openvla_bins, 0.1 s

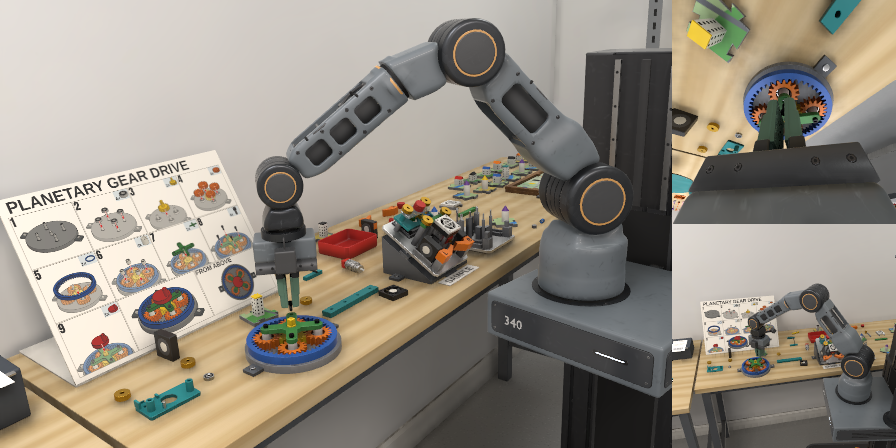R -74 116 1031, 7 95 30, 99 -9 6, 6. Base. Camera 482, -7 -95 -29

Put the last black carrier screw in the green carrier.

128 130 128 128 128 128 0 128 128 128
